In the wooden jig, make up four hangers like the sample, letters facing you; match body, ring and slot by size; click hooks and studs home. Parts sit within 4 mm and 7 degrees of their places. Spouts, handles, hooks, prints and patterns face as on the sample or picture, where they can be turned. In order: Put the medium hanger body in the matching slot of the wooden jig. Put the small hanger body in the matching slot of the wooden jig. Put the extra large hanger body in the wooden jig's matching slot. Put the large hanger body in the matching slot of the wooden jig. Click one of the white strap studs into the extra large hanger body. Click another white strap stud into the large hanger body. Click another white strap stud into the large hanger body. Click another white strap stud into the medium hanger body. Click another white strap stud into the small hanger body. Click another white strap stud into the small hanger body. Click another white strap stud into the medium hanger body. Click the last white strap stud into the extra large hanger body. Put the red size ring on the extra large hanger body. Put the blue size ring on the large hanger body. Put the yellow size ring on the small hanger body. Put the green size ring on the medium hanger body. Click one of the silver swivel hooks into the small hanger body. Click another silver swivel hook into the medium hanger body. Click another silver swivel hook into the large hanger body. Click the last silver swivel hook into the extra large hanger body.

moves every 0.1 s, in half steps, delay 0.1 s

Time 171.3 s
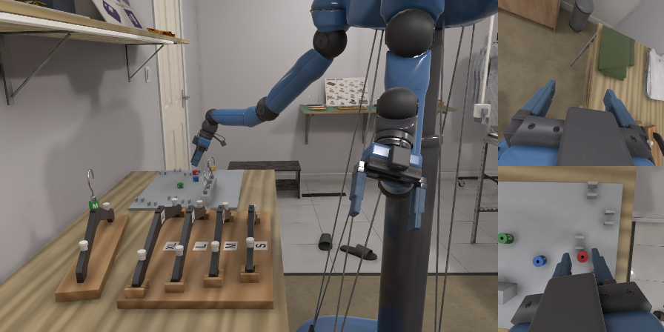C515 R432620706458590491480500598040e515550659 L553571413475577441404473506094e591580501

R500530500
R500528500
R500522500
R500510500
hold
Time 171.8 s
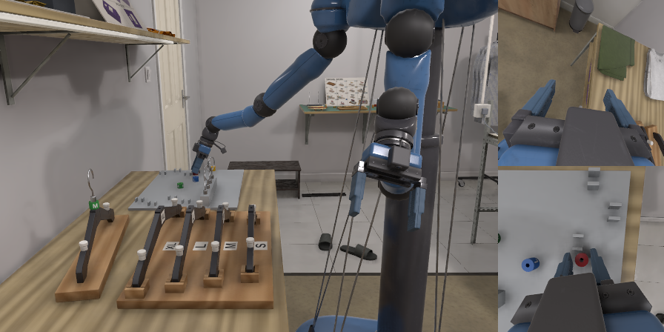C515 R432627706457590492480500598035e513547660 L553571413475577441404473506094e591580501

hold
R500500500500500500464
hold
hold
hold
